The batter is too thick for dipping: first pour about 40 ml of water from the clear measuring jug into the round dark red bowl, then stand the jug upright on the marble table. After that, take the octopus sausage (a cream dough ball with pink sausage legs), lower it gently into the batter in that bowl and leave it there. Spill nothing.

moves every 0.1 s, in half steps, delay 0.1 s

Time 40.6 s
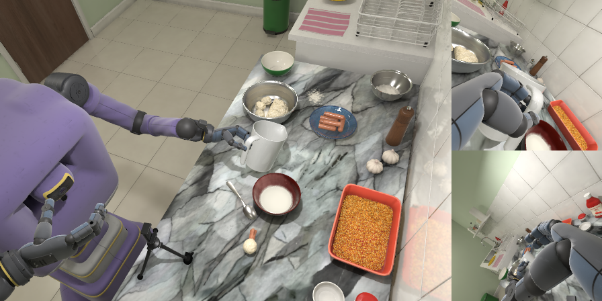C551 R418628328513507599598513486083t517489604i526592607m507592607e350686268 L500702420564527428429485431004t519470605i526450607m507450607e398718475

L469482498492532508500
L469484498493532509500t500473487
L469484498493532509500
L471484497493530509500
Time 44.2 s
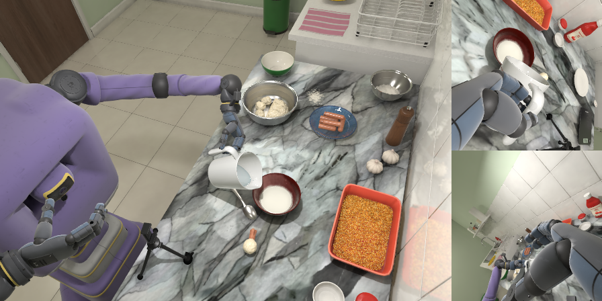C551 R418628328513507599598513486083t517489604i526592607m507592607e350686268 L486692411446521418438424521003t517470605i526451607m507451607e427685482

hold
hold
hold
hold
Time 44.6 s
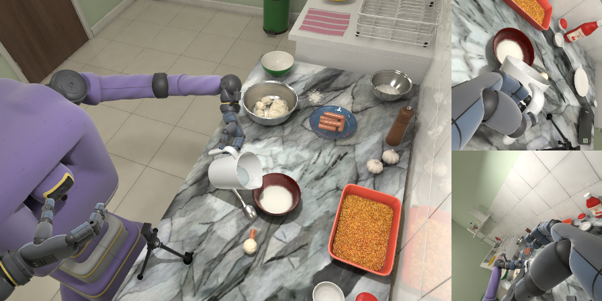C551 R418628328513507599598513486083t517489604i526592607m507592607e350686268 L486692411446521418438424521003t517470605i526451607m507451607e427685482

hold
hold
hold
hold
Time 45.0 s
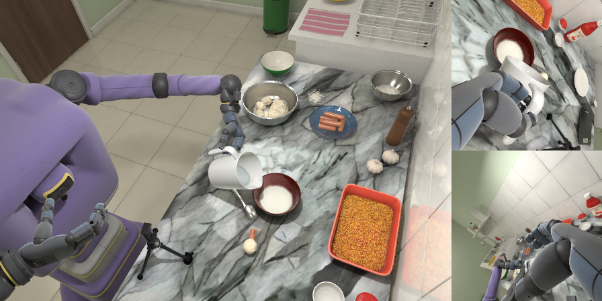C551 R418628328513507599598513486083t517489604i526592607m507592607e350686268 L486692411446521418438424521003t517470605i526451607m507451607e427685482

hold
hold
hold
hold
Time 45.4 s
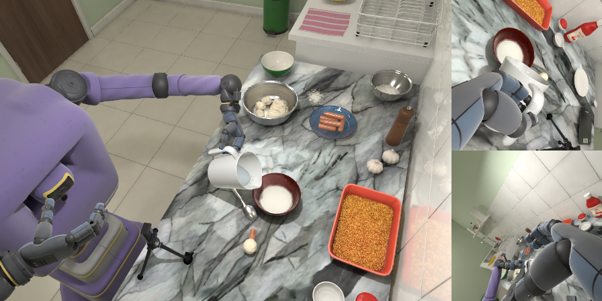C551 R418628328513507599598513486083t517489604i526592607m507592607e350686268 L486692411446521418438424521003t517470605i526451607m507451607e427685482

hold
hold
hold
hold
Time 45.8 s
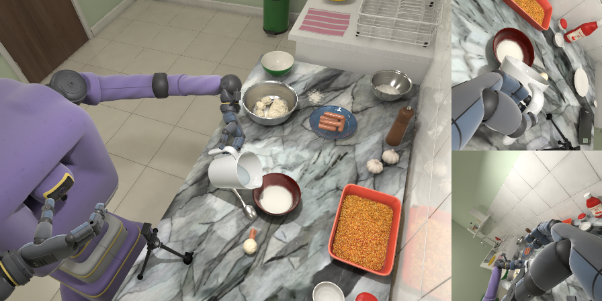C551 R418628328513507599598513486083t517489604i526592607m507592607e350686268 L486692411446521418438424521003t516470605i526451607m507451607e427685482

hold
hold
hold
hold
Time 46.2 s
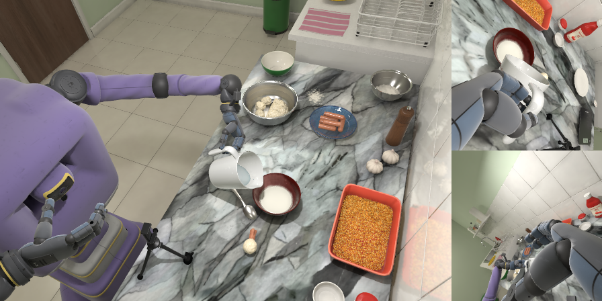C551 R418628328513507599598513486083t517489604i526592607m507592607e350686268 L486692411446521418438424521003t516470605i526451607m507451607e427685482

hold
hold
hold
hold
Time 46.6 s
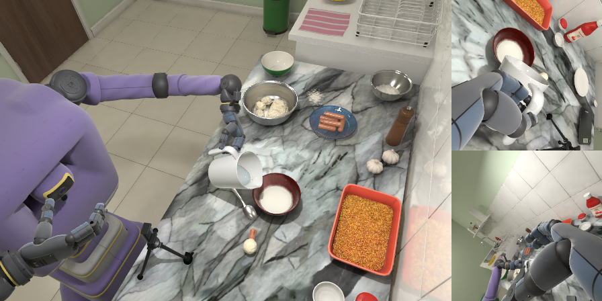C551 R418628328513507599598513486083t517489604i526592607m507592607e350686268 L486692411446521418438424521003t516470605i526451607m507451607e427685482

hold
hold
hold
hold
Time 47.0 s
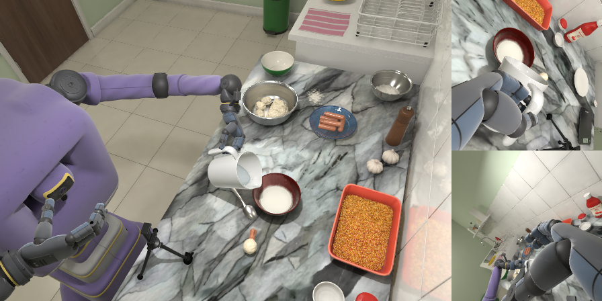C551 R418628328513507599598513486083t517489604i526592607m507592607e350686268 L486692411446521418438424521003t516470605i526451607m507451607e427685482

hold
hold
hold
Lt504474489
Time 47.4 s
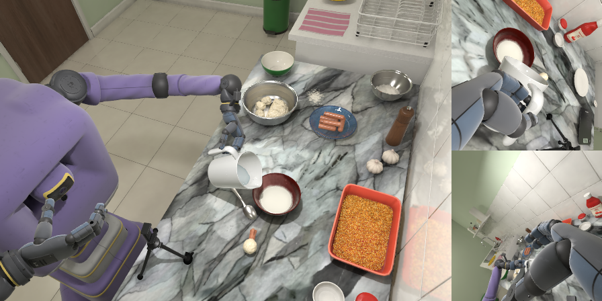C551 R418628328513507599598513486083t517489604i526592607m507592607e350686268 L486692411446521418438424521003t516470605i526451607m507451607e427685482

hold
hold
hold
hold
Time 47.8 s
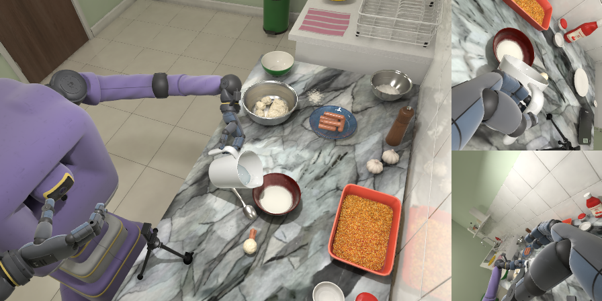C551 R418628328513507599598513486083t517489604i526592607m507592607e350686268 L486692411446521418438424521003t516470605i526451607m507451607e427685482

hold
hold
hold
hold
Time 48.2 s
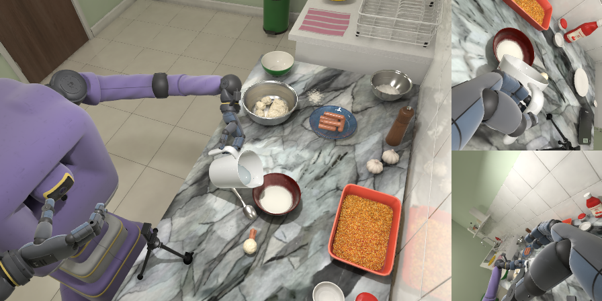C551 R418628328513507599598513486083t517489604i526592607m507592607e350686268 L486692411446521418438424521003t517470605i526451607m507451607e427685482

hold
hold
hold
hold
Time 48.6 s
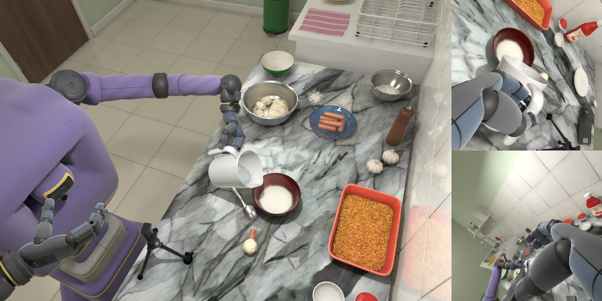C551 R418628328513507599598513486083t517489604i526592607m507592607e350686268 L486692411446521418438424521003t516470605i526451607m507451607e427685482

hold
hold
hold
hold
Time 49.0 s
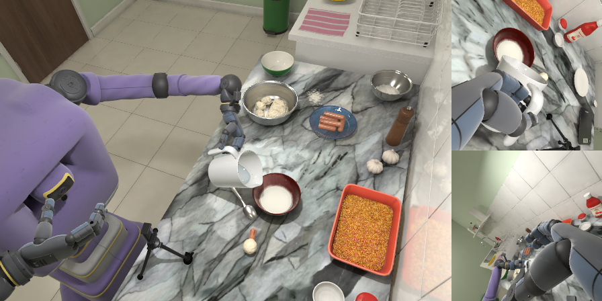C551 R418628328513507599598513486083t517489604i526592607m507592607e350686268 L486692411446521418438424521003t516470605i526451607m507451607e427685482

Lt504473488
hold
hold
hold
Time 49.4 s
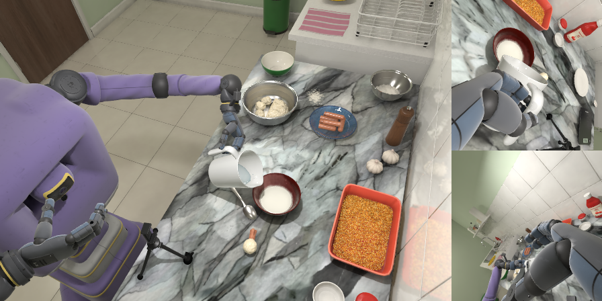C551 R418628328513507599598513486083t517489604i526592607m507592607e350686268 L486692411446521418438424521003t516470605i526451607m507451607e427685482

hold
hold
hold
hold
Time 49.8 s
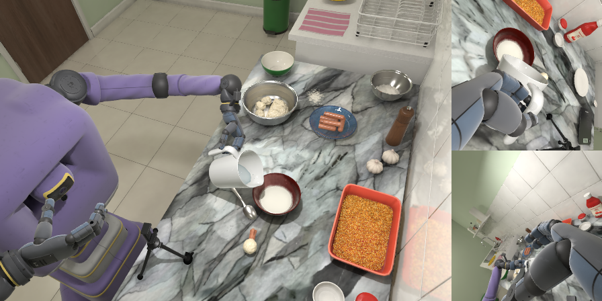C551 R418628328513507599598513486083t517489604i526592607m507592607e350686268 L486692411446521418438424521003t517470605i526451607m507451607e427685482

hold
hold
hold
hold
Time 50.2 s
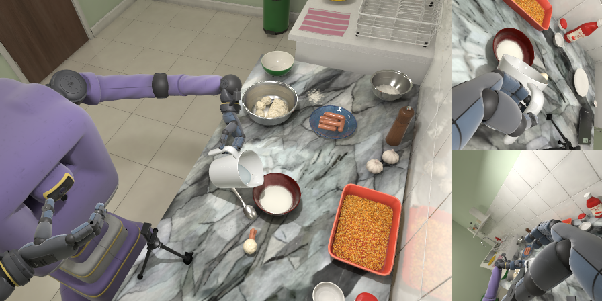C551 R418628328513507599598513486083t517489604i526592607m507592607e350686268 L486692411446521418438424521003t517470605i526451607m507451607e427685482

hold
hold
hold
hold
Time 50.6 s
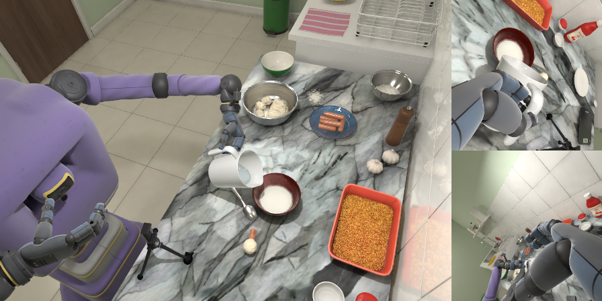C551 R418628328513507599598513486083t517489604i526592607m507592607e350686268 L486692411446521418438424521003t517470605i526451607m507451607e427685482

hold
hold
hold
hold
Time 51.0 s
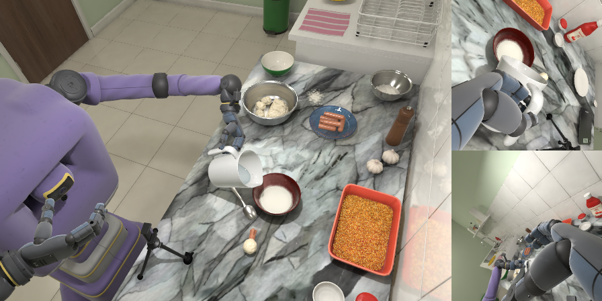C551 R418628328513507599598513486083t517489604i526592607m507592607e350686268 L486692411446521418438424521003t516470605i526451607m507451607e427685482

Lt505473487
hold
hold
hold
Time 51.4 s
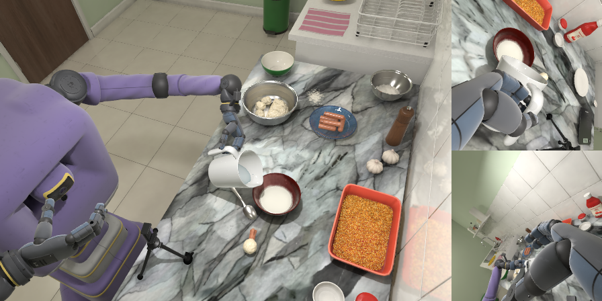C551 R418628328513507599598513486083t517489604i526592607m507592607e350686268 L486692411446521418438424521003t517470605i526451607m507451607e427685482

hold
hold
hold
hold
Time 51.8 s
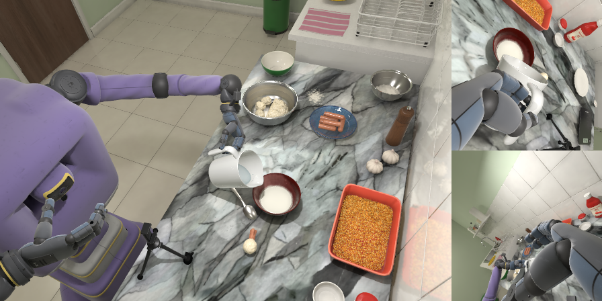C551 R418628328513507599598513486083t517489604i526592607m507592607e350686268 L486692411446521418438424521003t517470605i526451607m507451607e427685482

hold
hold
hold
hold
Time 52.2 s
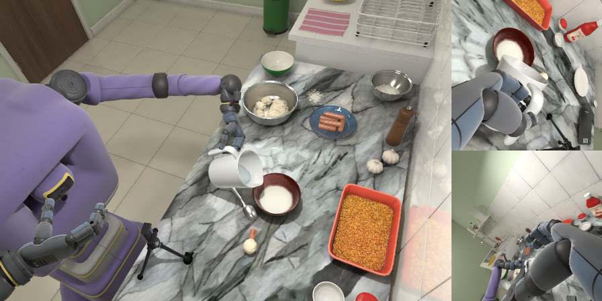C551 R418628328513507599598513486083t517489604i526592607m507592607e350686268 L486692411446521418438424521003t517470605i526451607m507451607e427685482

hold
hold
hold
hold
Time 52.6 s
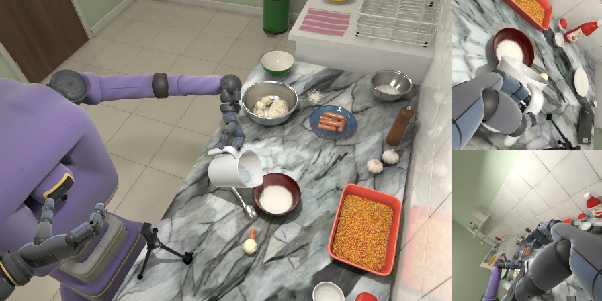C551 R418628328513507599598513486083t517489604i526592607m507592607e350686268 L486692411446521418438424521003t517470605i526451607m507451607e427685482

hold
hold
hold
hold
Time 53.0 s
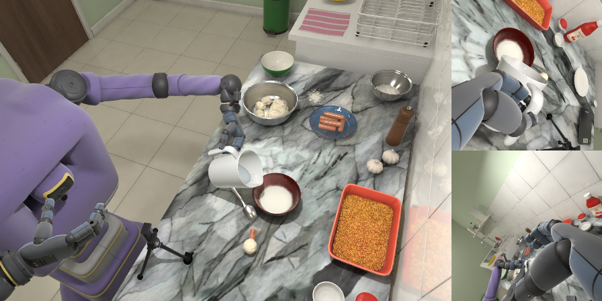C551 R418628328513507599598513486083t517489604i526592607m507592607e350686268 L486692411446521418438424521003t517470605i526451607m507451607e427685482

hold
hold
hold
hold
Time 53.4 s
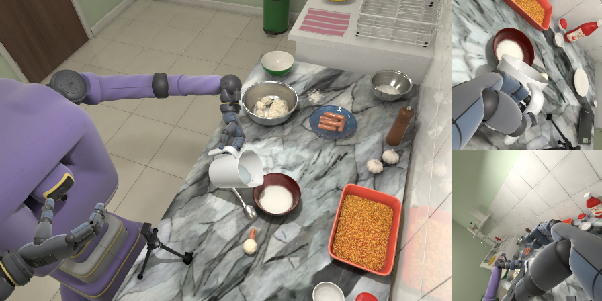C551 R418628328513507599598513486083t517489604i526592607m507592607e350686268 L486692411446521418438424521003t517470605i526451607m507451607e427685482

hold
hold
hold
hold
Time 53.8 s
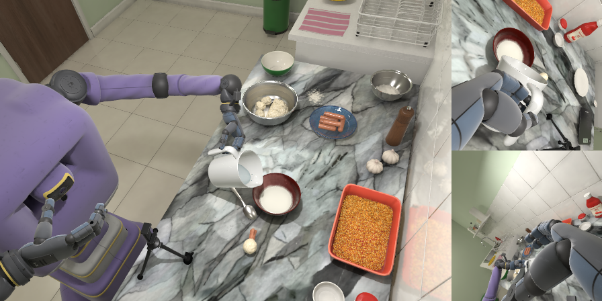C551 R418628328513507599598513486083t517489604i526592607m507592607e350686268 L486692411446521418438424521003t517470605i526451607m507451607e427685482

hold
hold
hold
hold
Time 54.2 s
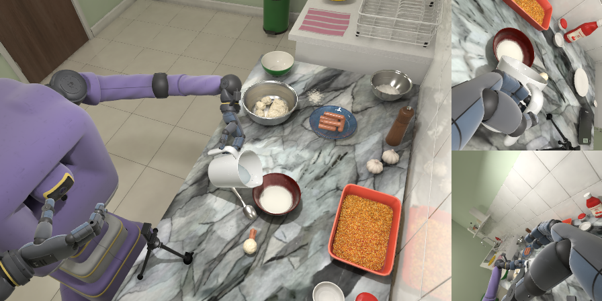C551 R418628328513507599598513486083t517489604i526592607m507592607e350686268 L486692411446521418438424521003t517470605i526451607m507451607e427685482

hold
hold
hold
hold
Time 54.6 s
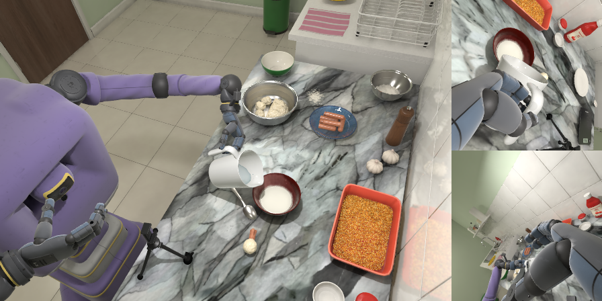C551 R418628328513507599598513486083t517489604i526592607m507592607e350686268 L486692411446521418438424521003t517470605i526451607m507451607e427685482

hold
hold
hold
hold
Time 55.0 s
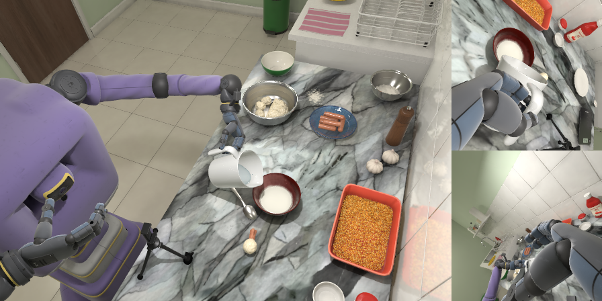C551 R418628328513507599598513486083t517489604i526592607m507592607e350686268 L486692411446521418438424521003t517470605i526451607m507451607e427685482

hold
hold
hold
hold
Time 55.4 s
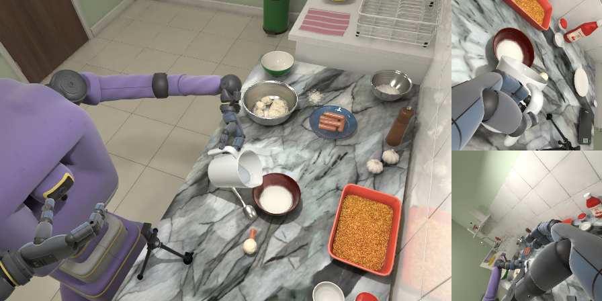C551 R418628328513507599598513486083t517489604i526592607m507592607e350686268 L486692411446521418438424521003t517470605i526451607m507451607e427685482

hold
hold
hold
hold
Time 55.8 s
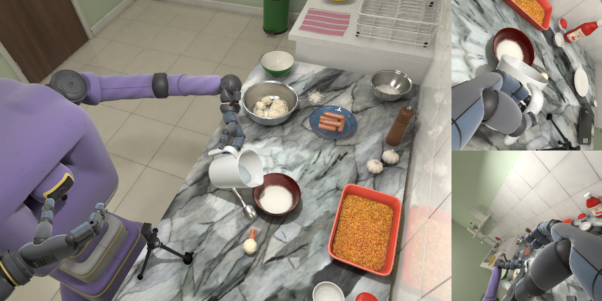C551 R418628328513507599598513486083t517489604i526592607m507592607e350686268 L486692411446521418438424521003t517470605i526451607m507451607e427685482

hold
hold
L497496499500500500500
L500494500501500502500
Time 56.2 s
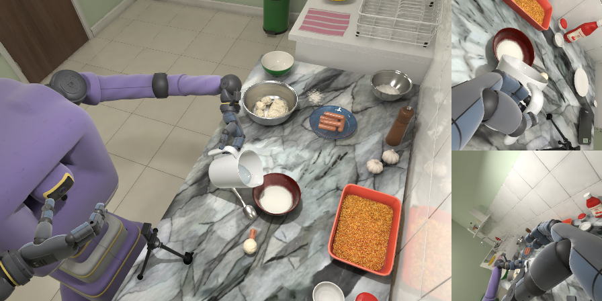C551 R418628328513507599598513486083t517489604i526592607m507592607e350686268 L486692411446521418439424521003t517470605i526451607m507451607e427685482

L504494498502500504500
L506494498502502504500
L507492497502502504500
L511490495504502505500
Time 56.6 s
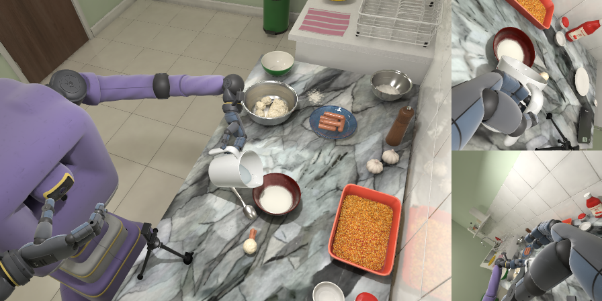C551 R418628328513507599598513486083t517489604i526592607m507592607e350686268 L488692411445520419441422520003t517470605i526451607m507451607e429684480

L513490495505502507500
L513490495503502507500
L511490495503502507500
L511490495505502507500
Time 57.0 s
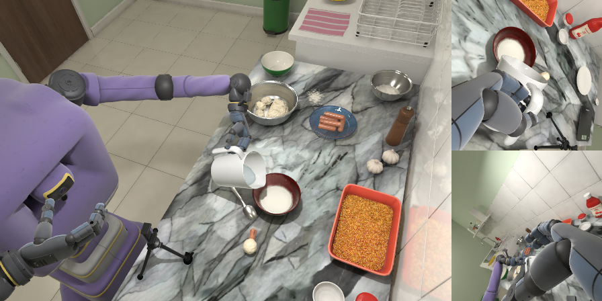C551 R418628328513507599598513486083t517489604i526592607m507592607e350686268 L491690410442520421446418519003t517470605i526451607m507451607e433681474

L511492495505502507500
L509492496503502507500
L507492497502502506500
L506492498503500503500
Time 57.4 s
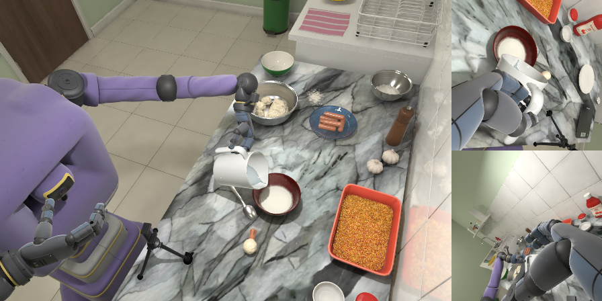C551 R418628328513507599598513486083t517489604i526592607m507592607e350686268 L494690410440519422451415517003t517470605i526451607m507451607e436677469

L504492498503500503500
L502494499
L499494498501502502500
L499494498
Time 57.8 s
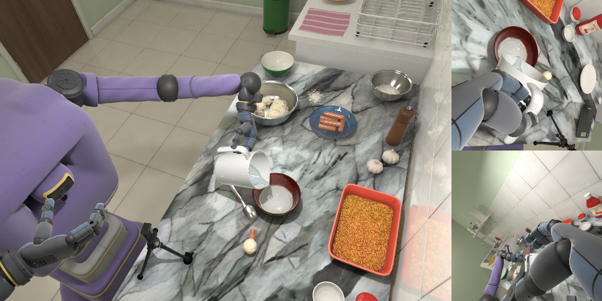C551 R418628328513507599598513486083t517489604i526592607m507592607e350686268 L495689409439519423453413516003t517470605i526451607m507451607e438675466

hold
hold
hold
hold
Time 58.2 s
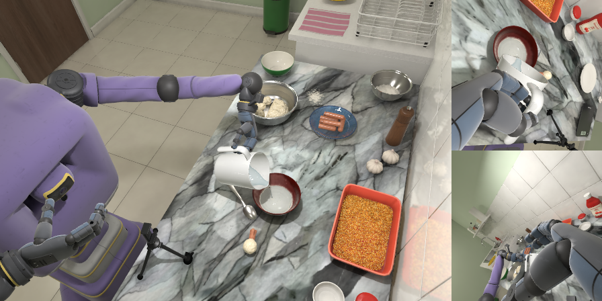C551 R418628328513507599598513486083t517489604i526592607m507592607e350686268 L496689409439519423453413516003t517470605i526451607m507451607e438675466

hold
hold
hold
hold
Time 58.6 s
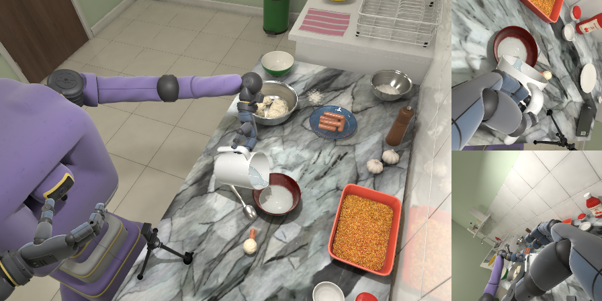C551 R418628328513507599598513486083t517489604i526592607m507592607e350686268 L496689409439519423453413516003t517470605i526451607m507451607e438675466

hold
hold
hold
hold
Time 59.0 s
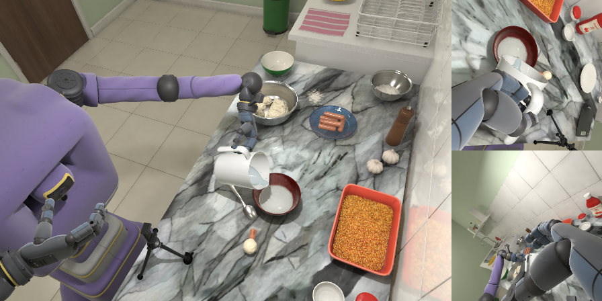C551 R418628328513507599598513486083t517489604i526592607m507592607e350686268 L496689409439519423453413516003t517470605i526451607m507451607e438675466

hold
hold
hold
hold
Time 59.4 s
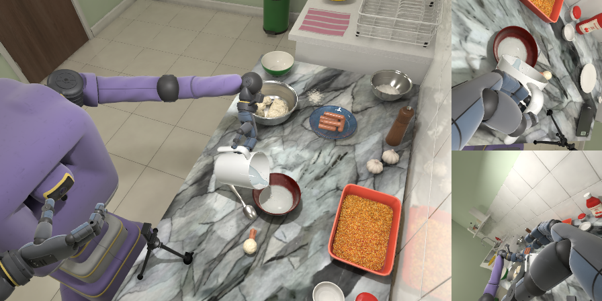C551 R418628328513507599598513486083t517489604i526592607m507592607e350686268 L496689409439519423453413516003t517470605i526451607m507451607e438675466

hold
L497494499501500502500
hold
L497494499
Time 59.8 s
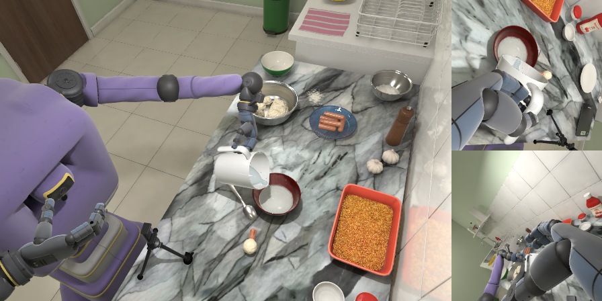C551 R418628328513507599598513486083t517489604i526592607m507592607e350686268 L496689409439518423454413516003t517470605i526451607m507451607e438675465

hold
hold
hold
hold
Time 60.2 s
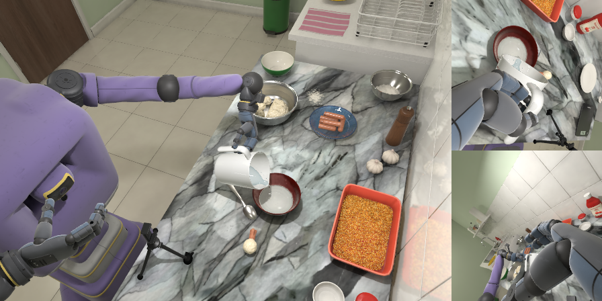C551 R418628328513507599598513486083t517489604i526592607m507592607e350686268 L496689409439519423454413516003t517470605i526451607m507451607e438675465

hold
hold
hold
hold
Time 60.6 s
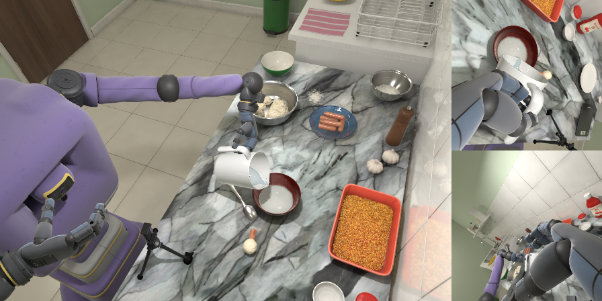C551 R418628328513507599598513486083t517489604i526592607m507592607e350686268 L496689409439519423454413516003t517470605i526451607m507451607e438675465

hold
hold
hold
hold
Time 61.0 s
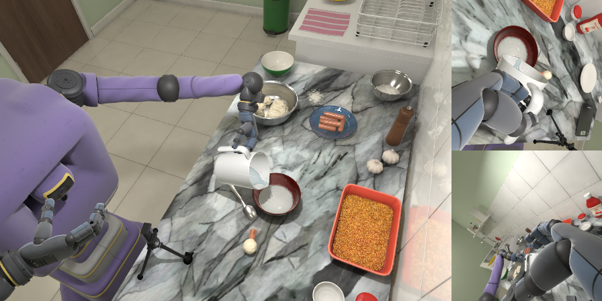C551 R418628328513507599598513486083t517489604i526592607m507592607e350686268 L496689409439519423454413516003t517470605i526451607m507451607e438675465

hold
hold
hold
hold
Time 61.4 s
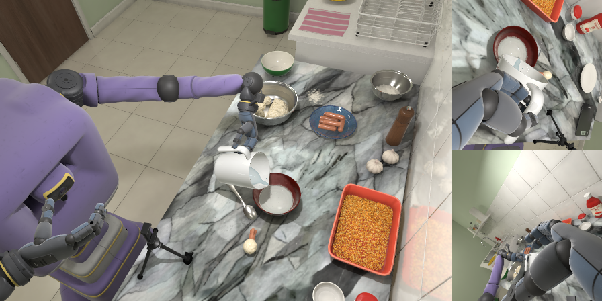C551 R418628328513507599598513486083t517489604i526592607m507592607e350686268 L496689409439519423454413516003t517470605i526451607m507451607e438675465

hold
hold
hold
L491498504498500496500
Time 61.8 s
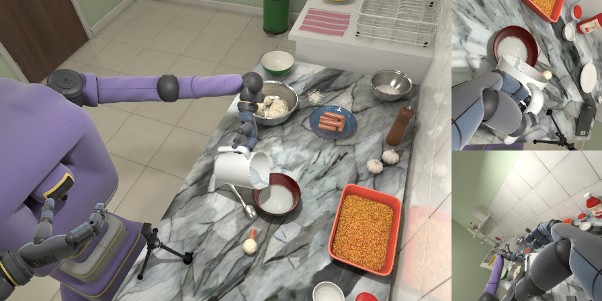C551 R418628328513507599598513486083t517489604i526592607m507592607e350686268 L496689409439519423454413516003t517470605i526451607m507451607e438675465

L483502507494500492500
L475506513491498484500
L469508515490498480500
L471508518489498479500
